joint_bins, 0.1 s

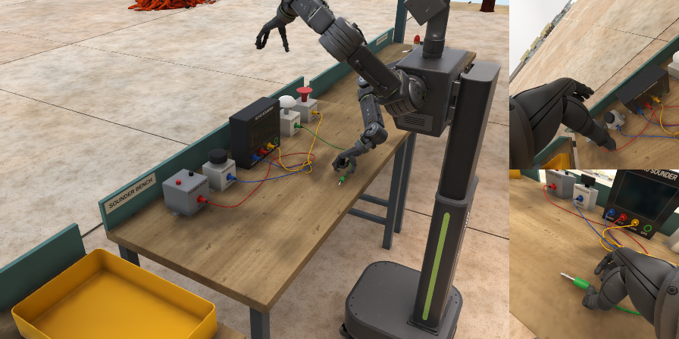R joints 65 15 -125 121 0 -73 136, 301 72 26, -6 41 -91, 99 15 0, 13, tips 14 21 90, 14 58 92, 5 36 62, -8 34 55, -18 33 50. L joints -29 138 56 93 108 -72 44, 528 212 535, 0 0 -100, -100 0 0, 81, tips 13 10 103, 18 -89 104, 3 -90 105, -11 -90 102, -24 -88 86. Torso joints 796. Base. Camera -290 1558 973, 49 -71 -50, -84 -55 -3

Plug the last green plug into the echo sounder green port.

125 128 128 124 125 130 128 42 128 128 128 128 128 128 128 128 128 128 128 128 128 128 128 128 128 128 128 128 128 128 255 128 128 128 128 128 128 128 128 128 128 128 128 128 128 128 128 128 128 128
